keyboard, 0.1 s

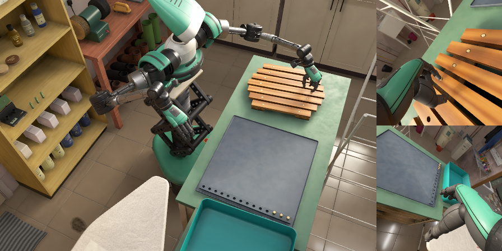R -99 1178 950, 0 100 0, 80 0 -60, 96, tips 15 -12 123, 21 106 124, 4 106 125, -12 107 122, -28 104 102. L 593 1396 1385, -4 100 4, -66 -6 75, 24, tips 15 -19 124, 15 -71 125, 6 -44 74, -9 -40 66, -21 -39 59. Base. Camera 1449, -5 77 63, 100 6 0

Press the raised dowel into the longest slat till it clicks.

L> f3 w1
